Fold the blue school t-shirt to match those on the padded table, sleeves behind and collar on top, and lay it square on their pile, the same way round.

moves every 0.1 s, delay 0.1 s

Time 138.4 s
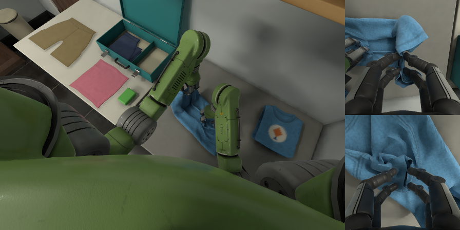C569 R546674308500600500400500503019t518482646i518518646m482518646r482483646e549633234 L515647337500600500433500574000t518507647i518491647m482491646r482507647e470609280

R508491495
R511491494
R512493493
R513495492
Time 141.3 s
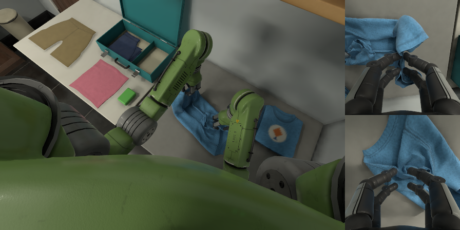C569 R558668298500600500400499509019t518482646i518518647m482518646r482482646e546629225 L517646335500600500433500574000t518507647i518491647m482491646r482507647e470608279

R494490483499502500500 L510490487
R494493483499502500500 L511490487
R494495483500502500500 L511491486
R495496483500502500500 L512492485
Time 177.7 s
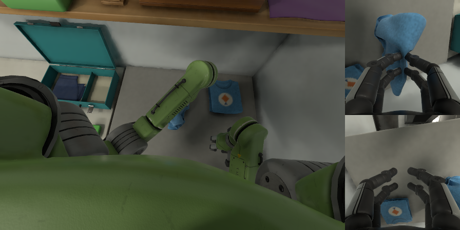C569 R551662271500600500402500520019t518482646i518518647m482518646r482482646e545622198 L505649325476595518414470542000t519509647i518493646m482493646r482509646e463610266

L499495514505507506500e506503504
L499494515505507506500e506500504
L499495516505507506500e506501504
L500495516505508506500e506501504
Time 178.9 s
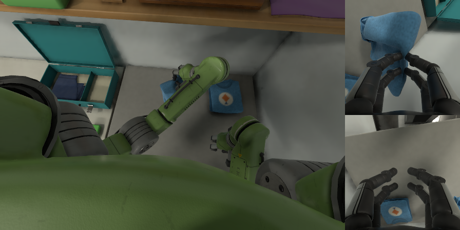C569 R551660271500600500402500520019t518482646i518518647m482518646r482482646e545621198 L506640347462580547444440557000t519509647i518493646m482493646r482510647e471611272

L504494515505506505500
L504494515505506504500
L504495514505505504500
L504495514506504504500
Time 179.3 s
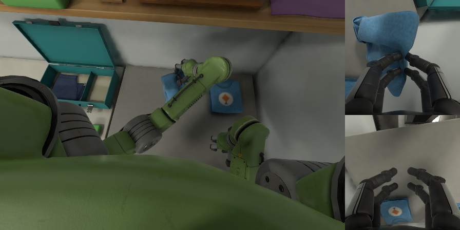C569 R551660271500600500402500520019t518482646i518518647m482518646r482482646e545621198 L508638355460573555453432556000t519509647i518493646m482493646r482510647e474612274

L504496514505504504500
L504497514505504504500
L504497514505504504500
L504498513504504503500
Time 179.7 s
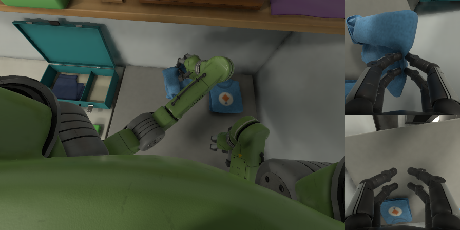C569 R551660271500600500402500520019t518482646i518518647m482518646r482482646e545621198 L510636361459567562460425554000t519509647i518493646m482493646r482510647e476613276

L503497513504504503500
L503498512504504503500
L504498512505503503500
L504498511504503503500
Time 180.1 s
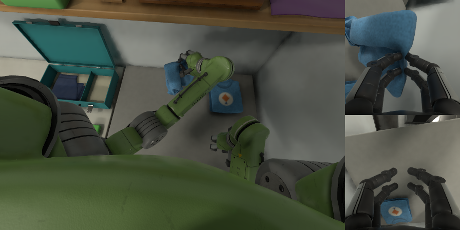C569 R551660271500600500402500520019t518482646i518518647m482518646r482482646e545621198 L512636367459561568467421552000t519509647i518493646m482493646r482510647e478614278

L503498511504503503500
L503499510503503503500
L503499509503503502500
L502498508503503502500
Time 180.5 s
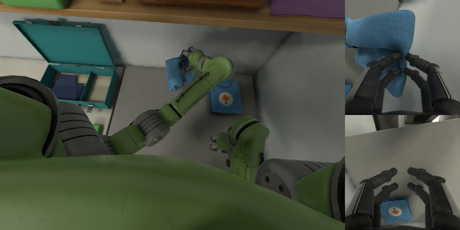C569 R551660271500600500402500520019t518482646i518518647m482518646r482482646e545621198 L514635372459556572473417549000t519509647i518493646m482493646r482510647e480615280

L502498506503502502500
L501499503
L500499501501501500500
hold
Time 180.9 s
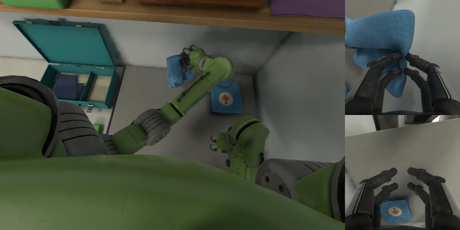C569 R551660271500600500402500520019t518482646i518518647m482518646r482482646e545621198 L515635375460553575475415547000t519509647i518493646m482493646r482510647e481615280

hold
hold
hold
L499500498
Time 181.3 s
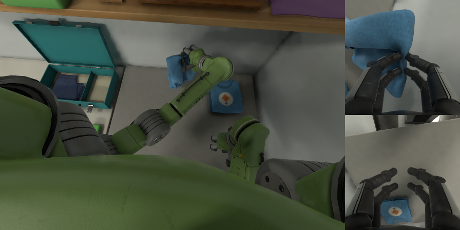C569 R551660271500600500402500520019t518482646i518518647m482518646r482482646e545621198 L515635375461553575475415547000t519509647i518493646m482493646r482510647e480615280

hold
hold
hold
L498499499
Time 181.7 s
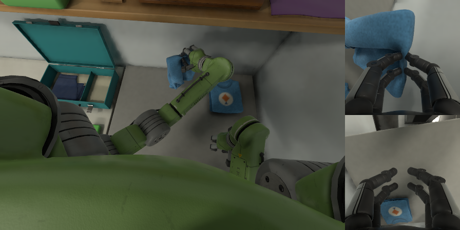C569 R551660271500600500402500520019t518482646i518518647m482518646r482482646e545621198 L515635375461553575475415547000t519509647i518493646m482493646r482510647e480615280

hold
L499499499
hold
hold
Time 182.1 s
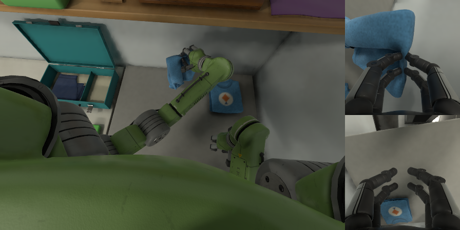C569 R551660271500600500402500520019t518482646i518518647m482518646r482482646e545621198 L515635375461553575475415547000t519509647i518493646m482493646r482510647e480615280

hold
hold
hold
hold
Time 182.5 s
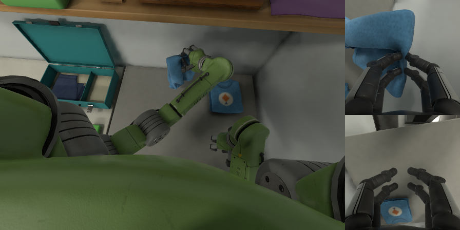C569 R551660271500600500402500520019t518482646i518518647m482518646r482482646e545621198 L515635375461553575475415547000t519509647i518493646m482493646r482510647e480615280

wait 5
L499497499
L499494499
L499492499
L499492499
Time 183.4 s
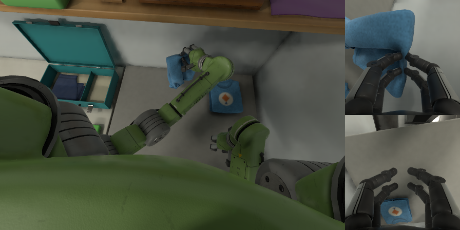C569 R551660271500600500402500520019t518482646i518518647m482518646r482482646e545621198 L514633374461553575475415547000t519509647i518493646m482493646r482510647e480615280

L499493500
L499495500
L499497499
hold
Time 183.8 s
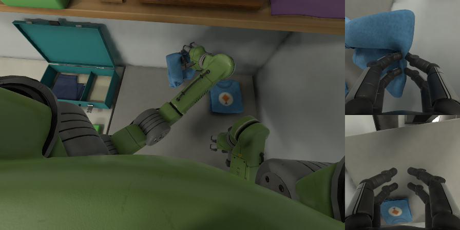C569 R551660271500600500402500520019t518482646i518518647m482518646r482482646e545621198 L514631375461553575475415547000t519509647i518493646m482493646r482510647e481614280

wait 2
B500500497
B500500488
B500500473
B500500458
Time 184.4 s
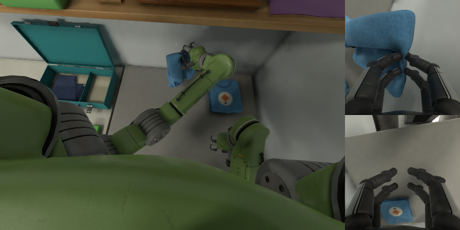C569 R551660271500600500402500520019t518482646i518518647m482518646r482482646e545621198 L515631375461553575475415547000t519509647i518493646m482493646r482510647e481614280

B500500445
B500500436
B500500430
B500500427
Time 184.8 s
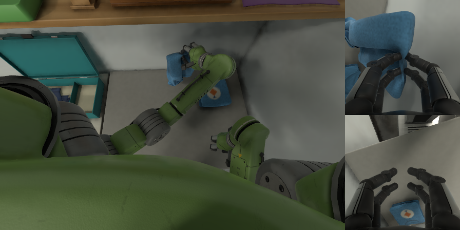C569 R551660271500600500402500520019t518482646i518518647m482518646r482482646e545621198 L515631375461553575475415547000t519509647i518493646m482493646r482510647e481614280

B500500429
B500500434
B500500443
B500500454
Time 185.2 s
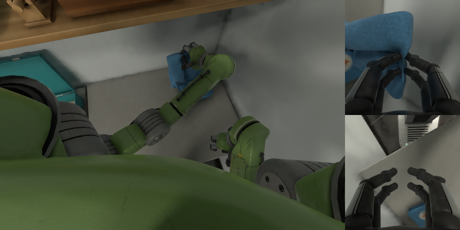C569 R551660271500600500402500520019t518482646i518518647m482518646r482482646e545621198 L514631375460553575475415547000t519509647i518493646m482493646r482510647e480614280

B500500468
B500500483
hold
hold
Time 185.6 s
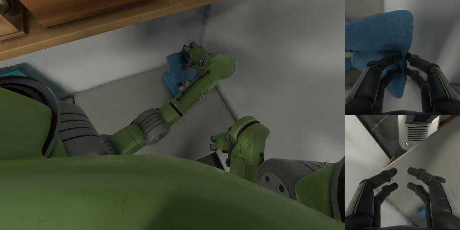C569 R551660271500600500402500520019t518482646i518518647m482518646r482482646e545621198 L514631375460553575475415547000t519509647i518493646m482493646r482510647e480614280

hold
hold
hold
hold
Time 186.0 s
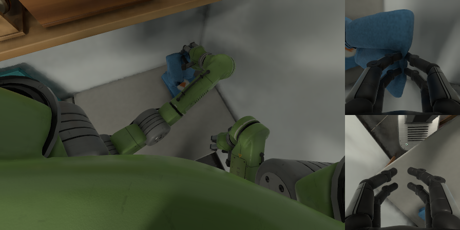C569 R551660271500600500402500520019t518482646i518518647m482518646r482482646e545621198 L515631375461553575475415547000t519509647i518493646m482493646r482509647e481614280

hold
hold
hold
hold
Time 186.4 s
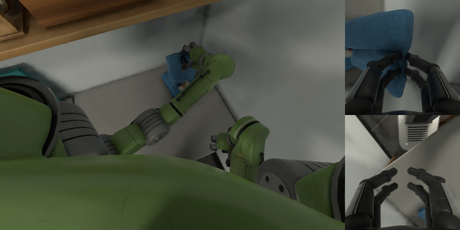C569 R551660271500600500402500520019t518482646i518518647m482518646r482482646e545621198 L514631375461553575475415547000t519509647i518493646m482493646r482509647e481614280

hold
hold
hold
hold
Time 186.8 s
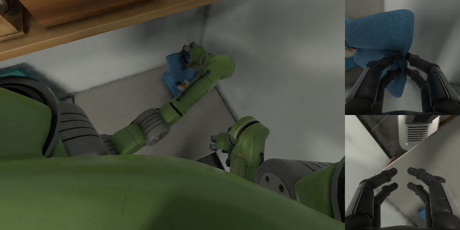C569 R551660271500600500402500520019t518482646i518518647m482518646r482482646e545621198 L514631375461553575475415547000t519509647i518493646m482493646r482509647e481614280

hold
hold
hold
hold
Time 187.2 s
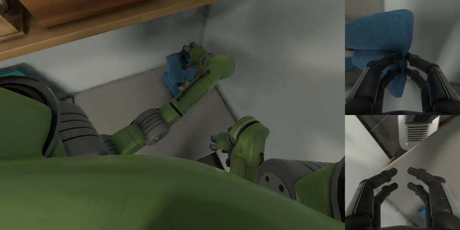C569 R551660271500600500402500520019t518482646i518518647m482518646r482482646e545621198 L514631375461553575475415547000t519509647i518493646m482493646r482509647e481614280

hold
hold
hold
hold
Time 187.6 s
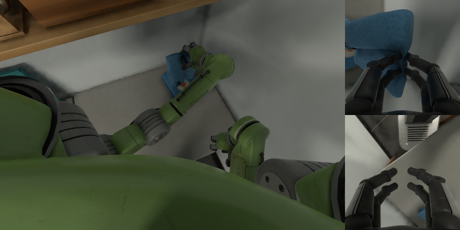C569 R551660271500600500402500520019t518482646i518518647m482518646r482482646e545621198 L514631375461553575475415547000t519509647i518493646m482493646r482509647e481614280

hold
hold
hold
hold
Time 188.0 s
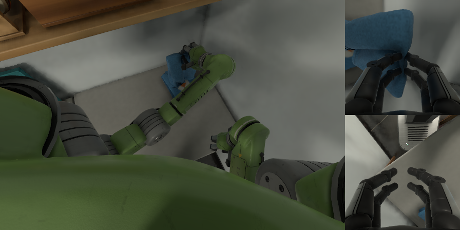C569 R551660271500600500402500520019t518482646i518518647m482518646r482482646e545621198 L514631375461553575475415547000t519509647i518493646m482493646r482509646e481614280

hold
hold
hold
hold
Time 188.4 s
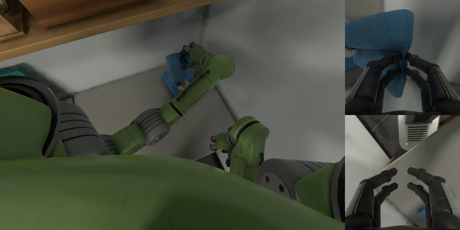C569 R551660271500600500402500520019t518482646i518518647m482518646r482482646e545621198 L514631375461553575475415547000t519509647i518493646m482493646r482509646e481614280

hold
hold
hold
hold
hold
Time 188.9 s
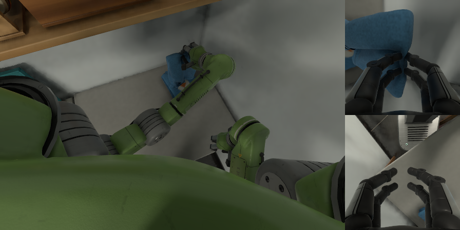C569 R551660271500600500402500520019t518482646i518518647m482518646r482482646e545621198 L514631375461553575475415547000t519509647i518493646m482493646r482509646e481614280

hold
hold
hold
L497499504
L494499510
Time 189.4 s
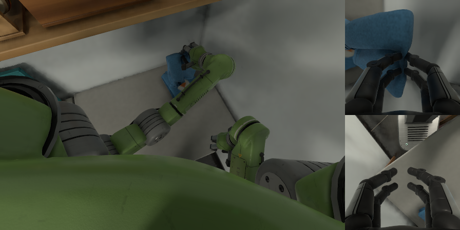C569 R551660271500600500402500520019t518482646i518518647m482518646r482482646e545621198 L514631375461553575475415547000t519509647i518493646m482493646r482509646e481614280

L493499514
L492500516
L491499517
L491500517
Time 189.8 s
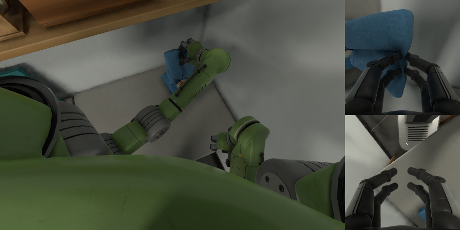C569 R551660271500600500402500520019t518482646i518518647m482518646r482482646e545621198 L512631381460553575475415547000t519509647i518493646m482493646r482509646e481614283

L491500518
L490500518
L491500518
L491501518
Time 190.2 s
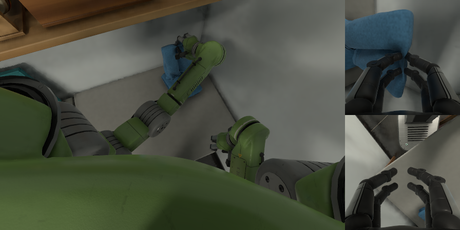C569 R551660271500600500402500520019t518482646i518518647m482518646r482482646e545621198 L508631389460553575475415547000t519509647i518493646m482493646r482509646e481613287

L491502517
L491502516
L492503514
L493502513
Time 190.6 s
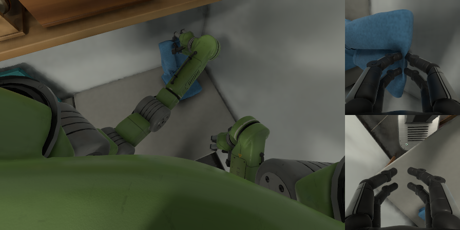C569 R551660271500600500402500520019t518482646i518518647m482518646r482482646e545621198 L504633397460553575475415547000t519509647i518493646m482493646r482509646e481613291

L493503512
L493502511
L495504509
L495503508
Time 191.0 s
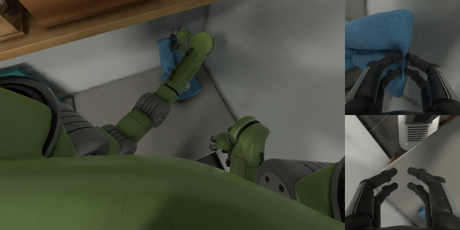C569 R551660271500600500402500520019t518482646i518518647m482518646r482482646e545621198 L502634403460553575475415547000t519509647i518493646m482493646r482509646e481612295

L495502506
L497502505
L498501502
hold
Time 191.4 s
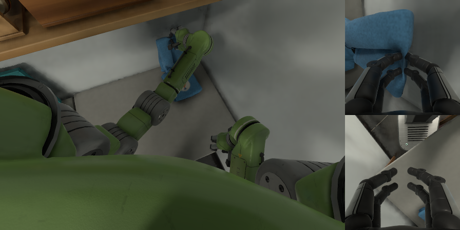C569 R551660271500600500402500520019t518482646i518518647m482518646r482482646e545621198 L501636406460553575475415547000t519509647i518493646m482493646r482509646e481612297

hold
hold
hold
hold
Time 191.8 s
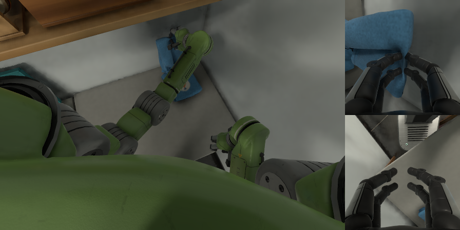C569 R551660271500600500402500520019t518482646i518518647m482518646r482482646e545621198 L501636406461553575475415547000t519509647i518493646m482493646r482509646e480612297

L500499499
L501498499
hold
hold
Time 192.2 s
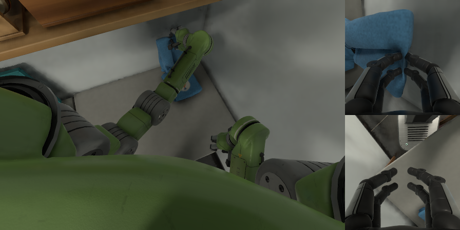C569 R551660271500600500402500520019t518482646i518518647m482518646r482482646e545621198 L501636406461553575475415547000t519509647i518493646m482493646r482509646e481612297

L499500499
hold
hold
hold
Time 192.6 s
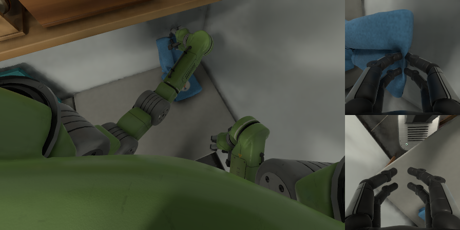C569 R551660271500600500402500520019t518482646i518518647m482518646r482482646e545621198 L501636406461553575475415547000t519509647i518493646m482493646r482509646e481612297

hold
hold
hold
hold
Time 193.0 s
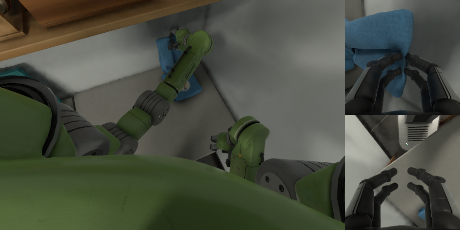C569 R551660271500600500402500520019t518482646i518518647m482518646r482482646e545621198 L501636406461553575475415547000t519509647i518493646m482493646r482509646e481612297

hold
hold
hold
hold
hold
